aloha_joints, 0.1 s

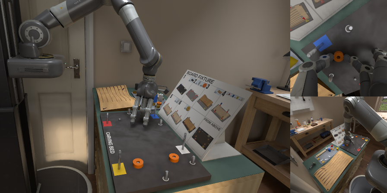R joints -3 50 -34 104 30 46 58, 550 -218 46, 0 0 -100, -58 -81 0, 28, tips 0 -27 176, 30 105 171, 0 25 178, -30 105 171. Torso joints 856. Base. Camera 257 -969 407, 34 89 -32, 94 -32 9
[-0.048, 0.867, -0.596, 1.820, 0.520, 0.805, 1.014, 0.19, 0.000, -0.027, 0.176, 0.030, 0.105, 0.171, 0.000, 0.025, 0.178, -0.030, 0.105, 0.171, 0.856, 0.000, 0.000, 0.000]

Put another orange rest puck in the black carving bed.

[-0.046, 0.871, -0.592, 1.821, 0.527, 0.797, 1.013, 0.09, 0.000, -0.023, 0.174, 0.030, 0.105, 0.171, 0.000, 0.020, 0.176, -0.030, 0.106, 0.170, 0.855, 0.000, 0.000, 0.000]
